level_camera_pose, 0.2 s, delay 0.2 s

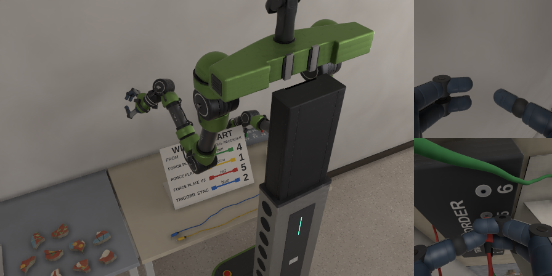R 48 1417 1618, -46 87 -19, 39 0 -92, 0, tips 0 -5 125, 12 -1 126, -12 14 130. L -399 1055 1504, -77 35 53, -22 63 -74, 22, tips 0 20 129, 12 -19 131, -12 -19 130. Base. Camera 1487, -2 65 76, 100 3 0
R512854654454587481539500408000t500500500i500500500m500500500 L400764626423535553478563426022t500500500i500500500m500500500 B500500500

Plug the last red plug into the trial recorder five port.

R512857654455587480539500408000t500514489i500494496m500480490 Lt500501500m500499500
